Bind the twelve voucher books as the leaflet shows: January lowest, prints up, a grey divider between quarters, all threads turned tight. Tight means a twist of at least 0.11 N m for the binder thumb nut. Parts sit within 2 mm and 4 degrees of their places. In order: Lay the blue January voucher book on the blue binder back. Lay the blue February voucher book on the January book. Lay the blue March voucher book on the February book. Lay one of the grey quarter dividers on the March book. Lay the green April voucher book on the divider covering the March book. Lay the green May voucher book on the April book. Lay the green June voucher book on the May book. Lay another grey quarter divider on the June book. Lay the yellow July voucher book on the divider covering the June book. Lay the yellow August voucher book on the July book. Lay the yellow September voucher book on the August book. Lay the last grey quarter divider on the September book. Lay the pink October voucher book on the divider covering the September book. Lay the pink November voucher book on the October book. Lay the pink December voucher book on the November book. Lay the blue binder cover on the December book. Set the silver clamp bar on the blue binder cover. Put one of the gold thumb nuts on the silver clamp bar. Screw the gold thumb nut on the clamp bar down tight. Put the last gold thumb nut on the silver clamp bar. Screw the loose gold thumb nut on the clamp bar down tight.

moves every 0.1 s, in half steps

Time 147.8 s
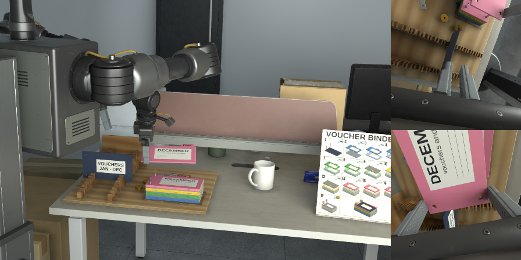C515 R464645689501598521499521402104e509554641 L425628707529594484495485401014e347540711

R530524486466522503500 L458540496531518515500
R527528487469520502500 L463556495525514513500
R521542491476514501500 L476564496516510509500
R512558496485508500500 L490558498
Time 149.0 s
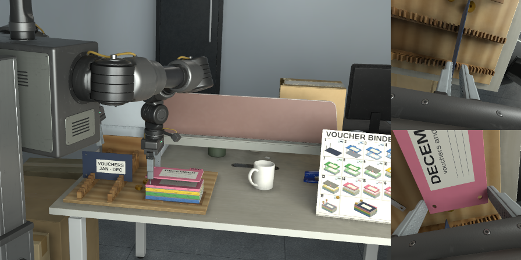C515 R470661687500600500486500401104e503564644 L419642707521598497486500401014e350544711

R502510501 L500528500502500501500
R502514501 L500542500
R500514500 L502544501e515524500
R500514500 L500540500
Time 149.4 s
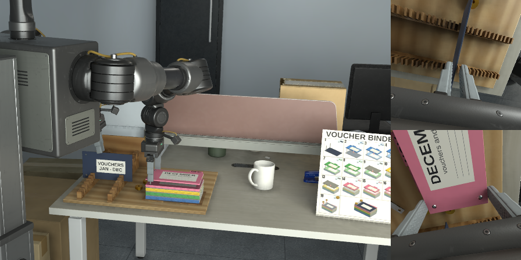C515 R470663687500600500486500401104e503566644 L419650707520598497486500401014e352549711

R500514500 L500530500500500500486
R501514498 L498518499
R501512498
hold
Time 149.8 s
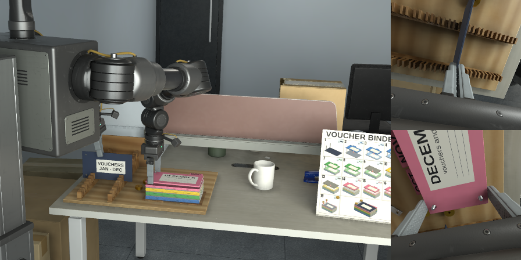C515 R470665687500600500486499401104e502568644 L419653707520598498486501401002e353552711

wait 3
R502500501
R502494501
hold
hold
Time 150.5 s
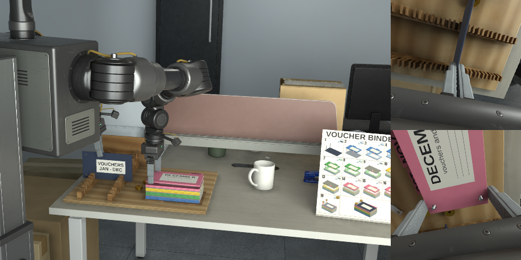C515 R470665687500600500486500401104e503567644 L419653707520598498486500401002e353552711

R500502500
R500504500
R500508500
R499508502
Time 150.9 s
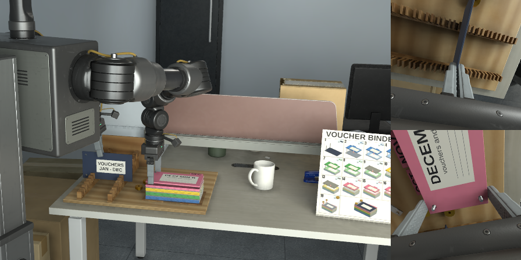C515 R470665687500600500486500401104e502568644 L419653707520598498486500401002e353552711

hold
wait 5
R502498501
hold
hold
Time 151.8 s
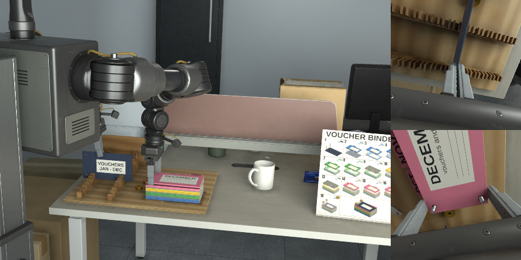C515 R470666687500600500486500401104e502568644 L419653707520598498486500401002e353552711

R500500500
hold
R500502500 L500492500
R500506500 L500474500
R500506500498500499510 L500448500
L498428499
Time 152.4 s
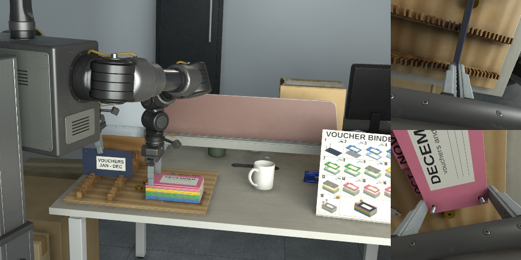C515 R470667687500600499486499401104e502569644 L419648707520598497486500401002e352548711

R498490499 L498416499
R498470499 L498414499
R498446499504498500500e518458494 L498414499
R500426496512492498500e530442486 L497414501e486438488
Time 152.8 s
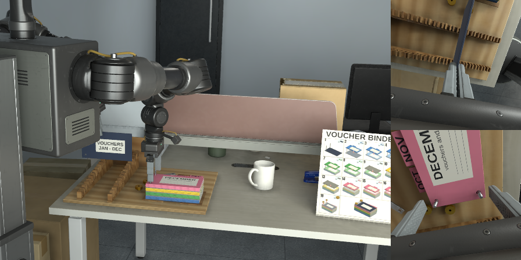C515 R470661687500600500486500401110e503565644 L419631707520598498486500401002e349537710

R499424491519488497500 L496414498
R498436490525482497500 L498412499498498499500
R495452487529480497500 L502430496492496499500
R495454487531478498500 L509452499481490494500
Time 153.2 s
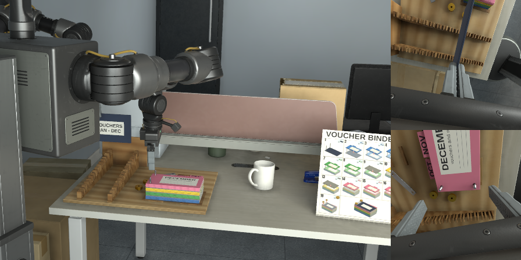C515 R469648685502599517498517401110e512556639 L418614706521598496487498401002e345526707

R494454489533478499500 L513482499473486491500
R493456491534478497500 L516508498468484489500
R484458496532478496500 L519522497466484488500
R474460500532478496500 L517526496466482488500
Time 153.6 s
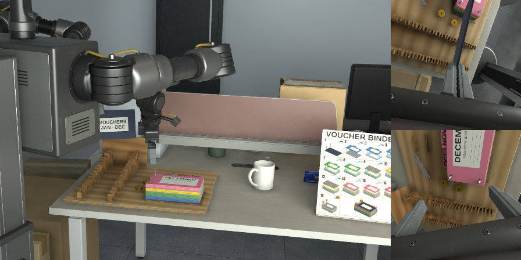C515 R468639683499592540513540409110e520552632 L422614706529593478497478403002e342532710

R464462509531478498500 L517524496468482489500
R452466517533478499500e501502503 L519524497468482489500
R444470524534480497500 L523524497466484488500
R436472528532480496500 L534522497466484488500
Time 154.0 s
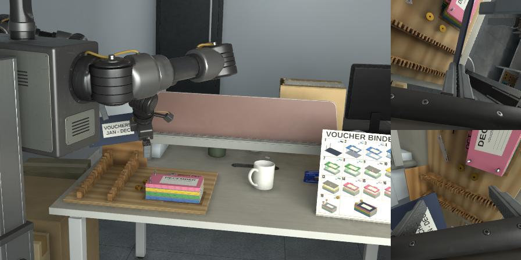C515 R459632686494580559527559424110e520552632 L426619705539583461506456410002e339544712

R442476526528480496500 L553520498468484489500
R455482520522484498500 L581518497470484490500
R473488513515490500500 L604514495473486491500
L614508497481488494500
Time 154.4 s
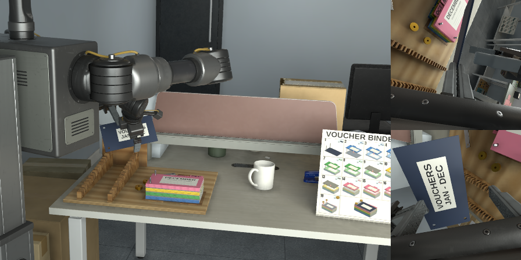C515 R449628691488571570535569436110e518557634 L437622705548572450511438422002e349555712

L603506497487490495500
L577502497491494496500
L546502500495496496500
hold
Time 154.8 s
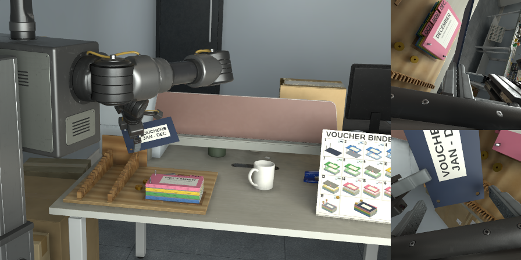C515 R449628691487570571536570438110e518557634 L457623705553565446513431429002e364560709

hold
hold
hold
R498514510
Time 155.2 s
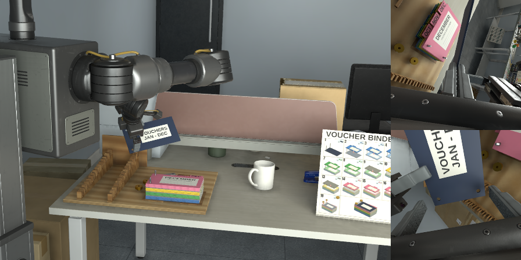C515 R449628691487570571536570438110e518557634 L457623705554565447513431429002e364560709

R495526517502500501500 L501500498498500499500
R494526519
R498516514 L500500500
R499508508 L500498500
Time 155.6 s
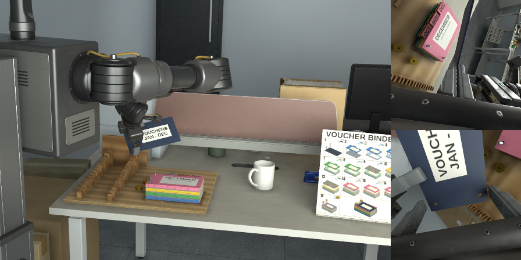C515 R448632694487569571536570438110e518563634 L457623705554564446513430429002e364560709

R498504504
hold
hold
R500500500
R500500500500500500485
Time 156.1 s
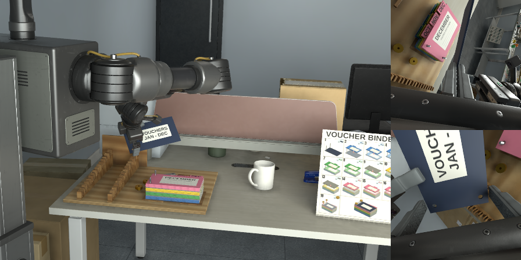C515 R448633695487569571536570438110e518564634 L457623705554564446513430429002e364560709

hold
hold
hold
L500500500500500500512
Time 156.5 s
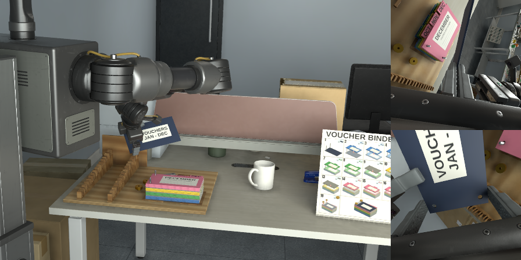C515 R448633695487569571536570438104e518564634 L457623705554564446513430429002e364560709

hold
hold
hold
L493492506
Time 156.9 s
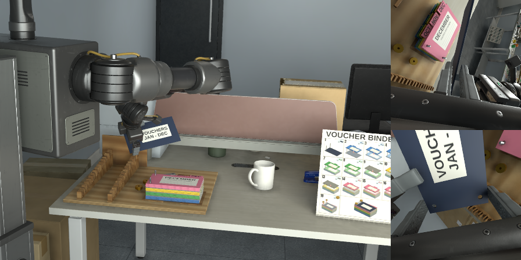C515 R448633695487569571535570438104e518564634 L457623705554564446513430429014e364560709

L482480516
R503502499496502498500 L465468533503500503500
R508506497491506501500 L447462549507498509500
R518512494482512501500 L438470556515496517500
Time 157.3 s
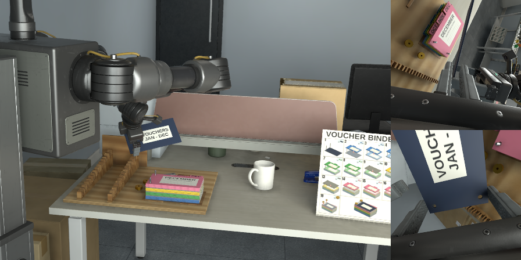C515 R449634695488571569534568436104e517563634 L451618711553567448515432428014e360555710

R527518492473518502500 L436490554520496524500
R532522490469522502500 L441508549525496528540
R532524490466522503500e480470518 L443516548526494530540
R534522490466522503500 L443516548526494530540
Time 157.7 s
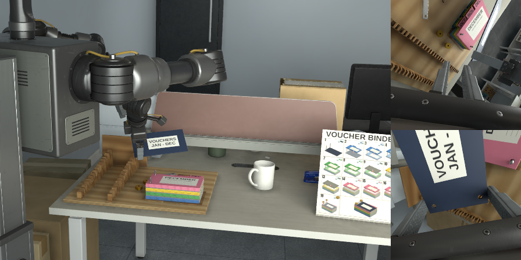C515 R455638693496585552521552417104e514558637 L437618723539585464530451418029e359544709

R532522490464522502500 L441514549526494530540
R531522487464522502500 L439514548526494530540
R531522487466524503500 L441512549526494530540
R531522487466524503500 L441512547526494530540
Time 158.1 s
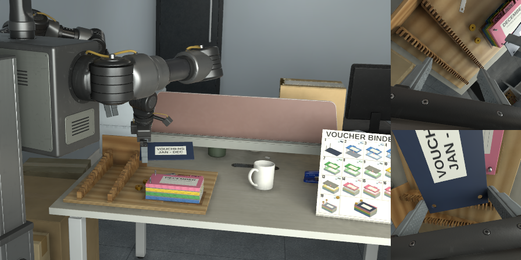C515 R462643690500595530505530405104e511555640 L425621733521596481542474413087e361537708

R531522487466522503500 L441510547526494532530
R531520487466522503500 L442524545524494530500
R529522488466522503500 L450542542522496526500
R524534490471518503500e473500519 L464558530516496520500
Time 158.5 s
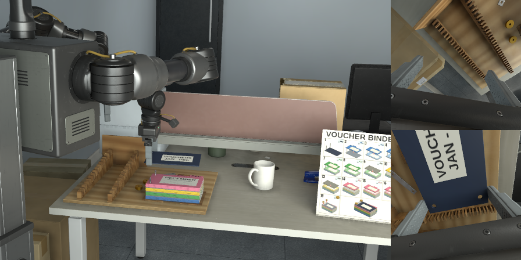C515 R468648688500600506490506401104e507557642 L414627741502600498548497412110e365536706

R518552494480512500500e473510517 L480558516e513522499
R510558498491506501500e480526511 L492544503e500534506
R503554499
R501540498 L501506498
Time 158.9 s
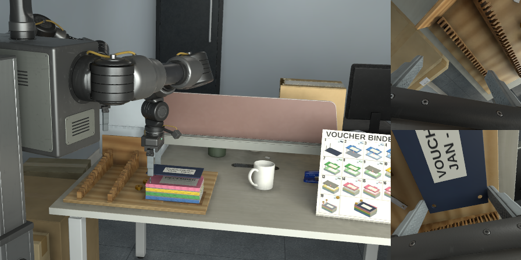C515 R470659687500600499486499401104e503561645 L412635743500600499549500413110e366542707

R501518498
hold
hold
hold
R499506502
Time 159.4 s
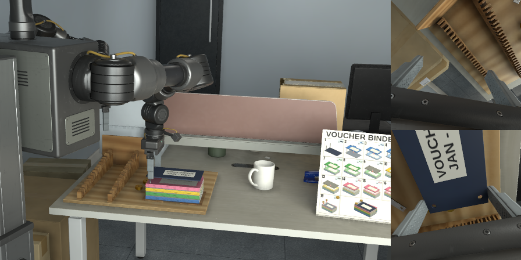C515 R470660687500600500486500401104e503563644 L412635743500600500549500413110e367542707

R499514502
R500520500
R501520498
R501518498
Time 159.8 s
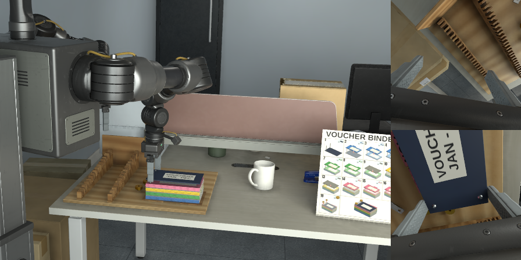C515 R470664687499600500486500401104e502565645 L413635743500600500549500413110e367542707

R500516500
hold
hold
hold
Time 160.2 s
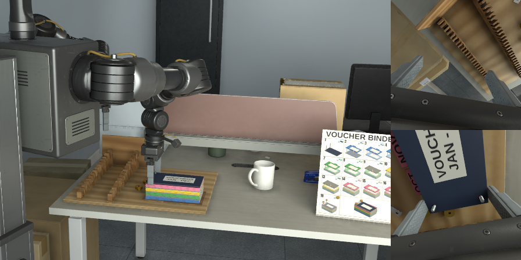C515 R470666687500600500486500401104e502567645 L413635743500600500549500413110e367542707

R500500500
hold
R500500500500500500510
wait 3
R500488500
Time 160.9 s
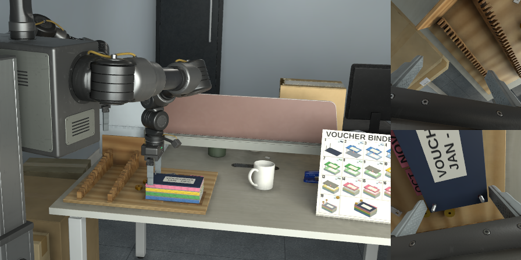C515 R470666687499600500486500401110e502567645 L413635743500600500549500413110e367542707

R498468499
R506442492
R516420478
R529408462
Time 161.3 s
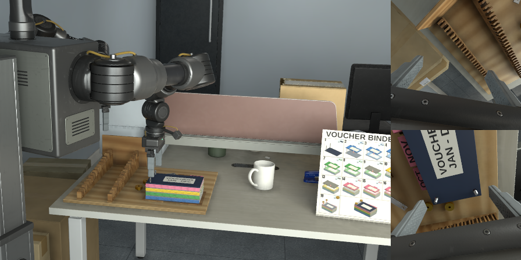C515 R470658686500600500486500401110e506560643 L412635743500600499549500413110e367542707

R543414444e560432456
R555428430e564420444
R561444421e566432436
R566452415
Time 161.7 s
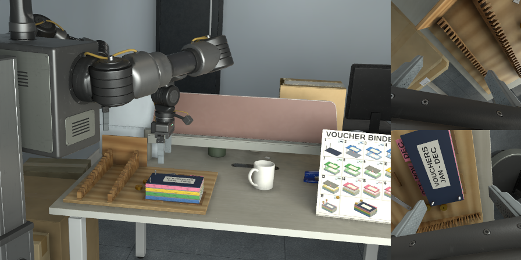C515 R481640673500600501486501401110e519546632 L413635743500600499549500413110e367542707

R567460411
R569464412
R569466412
R567466411
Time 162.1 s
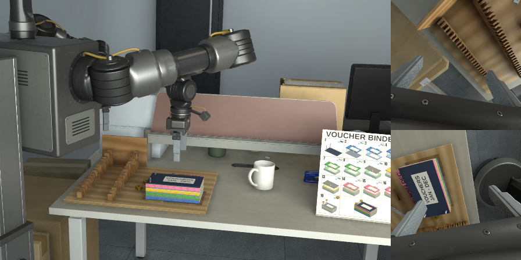C515 R495633655500600501486501401110e533540614 L413635743500600500549500413110e367542707

R567466411e549472397
R558470422e534462408
R544476442e520468430
R527486466e511484457
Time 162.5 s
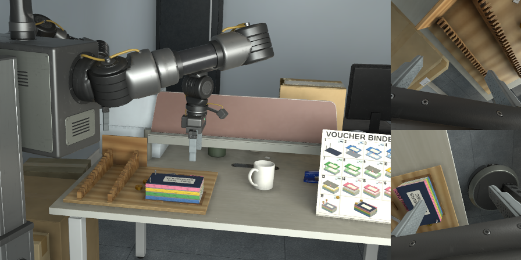C515 R507627639500600501486501401110e541534595 L413635742500600500549500413110e367542707

R512494486
hold
R500500500
hold
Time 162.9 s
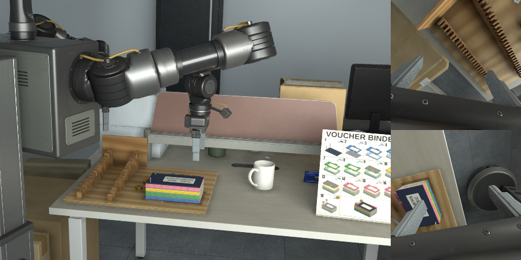C515 R508626638500600500486500401110e542534592 L413635743500600500549500413110e367542707

hold
hold
B501500495
B503500483
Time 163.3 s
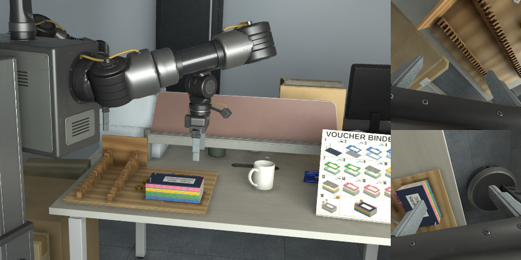C515 R508626637500600500485500401110e542534592 L413635743500600500548500412110e367542707

B507500466
R503500497 L505500498 B510500450
R506502496 L508500497 B512499439
L508500497502502501500 B513499433
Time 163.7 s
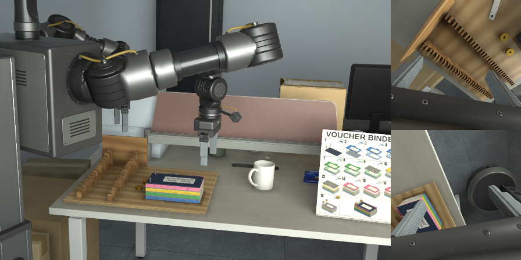C515 R518626624500600500472500404110e545534574 L437635741500600499536499407110e387542712

B513499433
L498498499 B512499439
B510499449
B508500464
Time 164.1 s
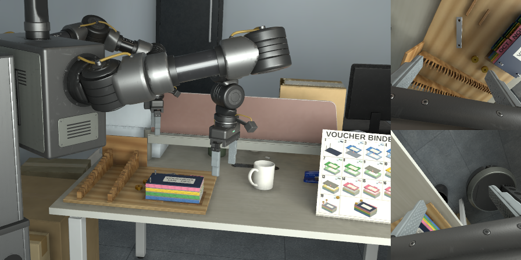C515 R527626604500600500455500410110e545534550 L470635733500600500518500402110e414542714

L497500503 B504500482
R497498503 L494500504
R496498505 L492500503500498500500
hold
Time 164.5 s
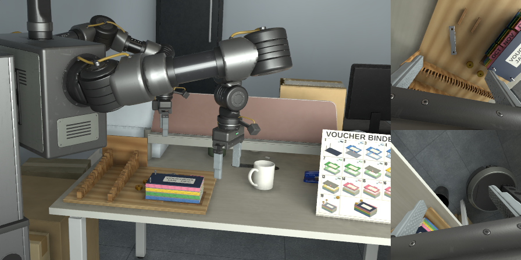C515 R528626600500600500453500412110e544534546 L475635732500600500515500401110e419542714

L500498500
hold
hold
hold
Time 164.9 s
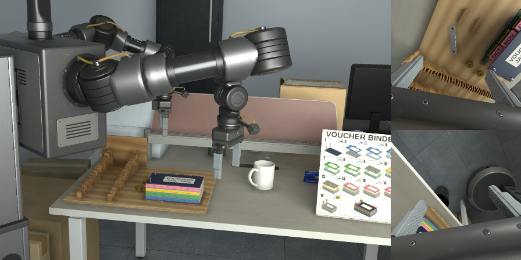C515 R528626601500600500453500412110e544534547 L475635732500600500516500401110e419542714

hold
L499512502500480500500
L501528503500454500500
L501546503500426500500
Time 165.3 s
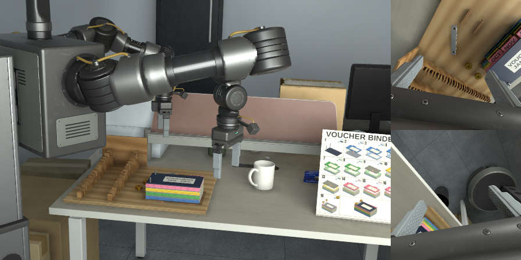C515 R528626601500600500453500412110e544534547 L474637732500600500529500404110e419545714

L500558504500404500500
L500566506500394500500
L501568507500390500500
L501566507500390500500
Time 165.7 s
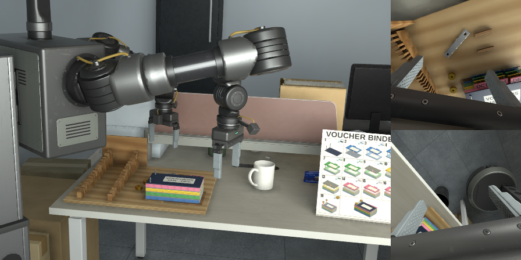C515 R528626601500600500453500412110e544534547 L475650734499600500585500447110e421558714

L502566505500390500500
L501564507500390500500
L501564507500394500500
L500560504500420500500
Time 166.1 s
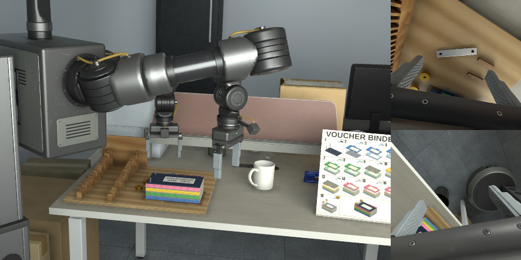C515 R528626601500600500453500412110e544534547 L475663735500600499598501521110e425572709

L499550502502450501500
L500528500503476499500
L500510500
hold
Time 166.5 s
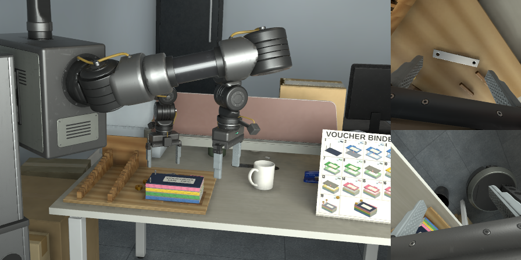C515 R528626601500600500453500412110e544534547 L475670735500600500590500544110e426578706

hold
hold
hold
hold
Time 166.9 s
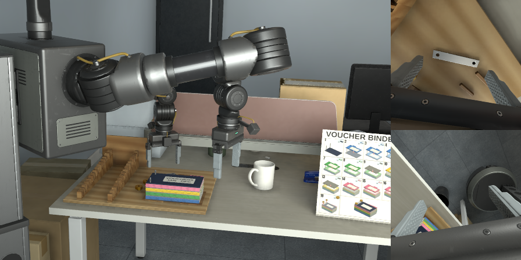C515 R528626601500600500453500412110e544534547 L475670735500600500590500543110e426578706

L502500501
hold
hold
hold
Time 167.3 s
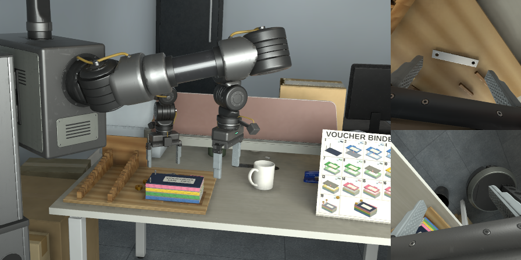C515 R528626601500600500453500412110e544534547 L475670735500600500590500543110e427578705

L500514500
L498530499499502502500
L499544497
L503544499
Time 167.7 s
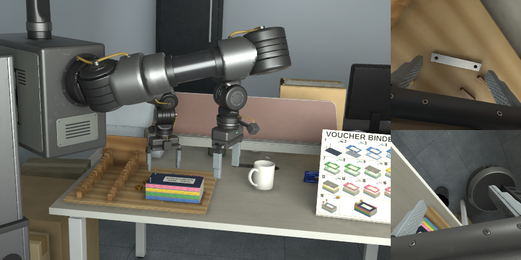C515 R528626601500600500453500412110e544534547 L475675735500600499591501542110e431583698

L502538501
L500526500
L500514500
hold
